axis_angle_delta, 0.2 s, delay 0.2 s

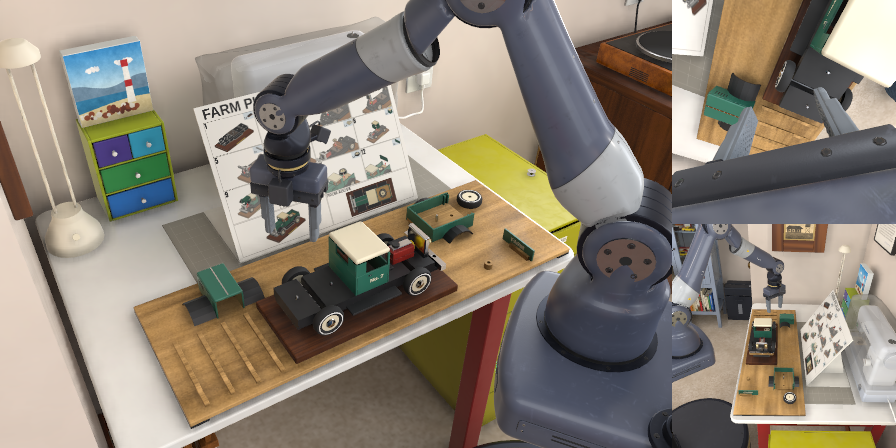R 540 2 175, 0 -1 -100, -100 -9 0, 66. Camera 149 732 822, 31 -73 -61, -92 -39 0

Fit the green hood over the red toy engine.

position: 8.3 3.5 -4.6; rotation: 0.01 -0.01 1.00 33.1
